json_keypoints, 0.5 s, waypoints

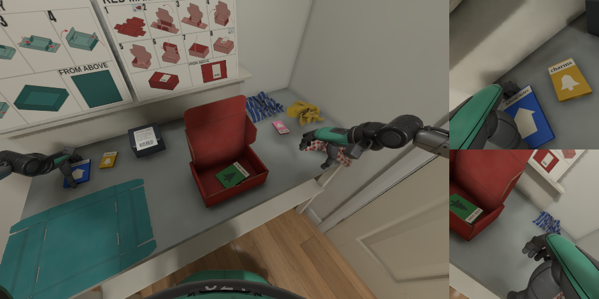R 458 -286 934, 4 3 -100, 86 50 5, 70, tips 16 4 124, 21 89 125, 4 89 125, -12 90 122, -28 92 108. L 469 556 810, -2 -4 -100, -90 -44 4, 96, tips 4 3 124, 21 -119 116, 4 -120 118, -13 -120 114, -28 -114 96. Base. Head 0 45. Camera 107 -1 1362, 66 0 -75, 0 -100 0
{"right": {"points": [453.2, -289.8, 1053.4, 419.1, -308.7, 931.2, 497.0, -263.2, 935.8], "thumb": [15.5, 4.0, 124.1], "index": [20.5, 89.4, 125.4], "middle": [3.8, 89.5, 125.5], "ring": [-12.4, 89.7, 122.0], "little": [-27.6, 91.6, 108.3]}, "left": {"points": [471.9, 561.3, 930.0, 417.2, 531.2, 812.3, 521.4, 581.8, 808.0], "thumb": [4.0, 2.5, 124.1], "index": [21.3, -119.5, 116.1], "middle": [3.6, -120.0, 118.4], "ring": [-12.7, -119.9, 113.7], "little": [-27.8, -113.5, 95.5]}, "base": [0.0, 0.0, 0.000], "head": [0.001, 0.787]}

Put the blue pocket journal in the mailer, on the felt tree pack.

{"right": {"points": [453.7, -289.3, 1053.4, 419.6, -308.3, 931.2, 497.4, -262.8, 935.8], "thumb": [15.6, 4.0, 123.8], "index": [20.5, 89.2, 125.4], "middle": [3.9, 89.8, 124.8], "ring": [-12.4, 89.9, 122.0], "little": [-27.6, 91.7, 108.0]}, "left": {"points": [468.5, 559.8, 961.8, 415.8, 530.7, 843.9, 516.2, 579.4, 839.9], "thumb": [2.9, -11.6, 126.1], "index": [21.2, -117.0, 117.3], "middle": [3.6, -117.0, 119.4], "ring": [-12.7, -117.3, 115.8], "little": [-28.2, -114.7, 94.4]}, "base": [-0.1, 0.1, 0.000]}
